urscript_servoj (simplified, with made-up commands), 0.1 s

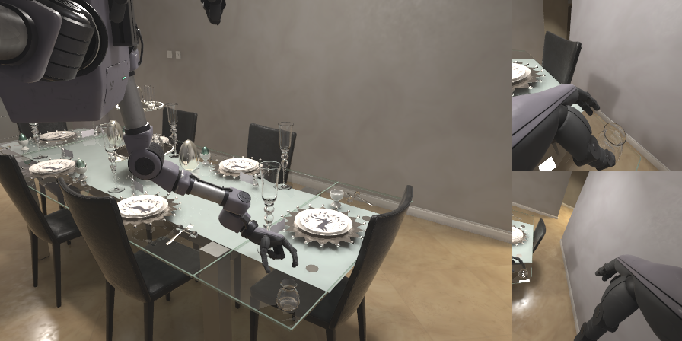R joints 62 98 134 -66 103 -135, 216 -313 809, 0 0 -100, 100 0 0, 96, tips 15 -12 123, 26 105 124, 5 106 125, -16 106 122, -40 102 103. L joints 2 3 63 69 -29 -20, 470 146 110, 19 -72 -67, -97 -25 0, 76, tips 15 -1 124, 25 -92 125, 5 -92 125, -11 -40 66, -27 -37 59. Torso joints 786. Base. Camera 260 -829 791, 12 93 -35, 99 -13 0
right: servoj([1.0904, 1.7145, 2.3396, -1.1571, 1.7921, -2.3587])
right: rq_move(0)
right: set_thumb([0.015, -0.012, 0.123])
right: set_index([0.026, 0.105, 0.124])
right: set_middle([0.005, 0.106, 0.125])
right: set_ring([-0.016, 0.106, 0.122])
right: set_little([-0.040, 0.102, 0.103])
left: servoj([0.0426, 0.0441, 1.1041, 1.2109, -0.5006, -0.3523])
left: rq_move(54)
left: set_thumb([0.015, -0.001, 0.124])
left: set_index([0.025, -0.092, 0.125])
left: set_middle([0.005, -0.092, 0.125])
left: set_ring([-0.011, -0.040, 0.066])
left: set_little([-0.027, -0.037, 0.059])
set_torso([0.786])
set_base([0.000, 0.000, 0.0000])

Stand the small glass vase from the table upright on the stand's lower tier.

left: servoj([0.0525, 0.0405, 1.0824, 1.2258, -0.4954, -0.3734])
left: rq_move(56)
left: set_thumb([0.015, -0.003, 0.124])
left: set_index([0.025, -0.090, 0.125])
left: set_middle([0.005, -0.090, 0.125])
left: set_little([-0.027, -0.038, 0.059])
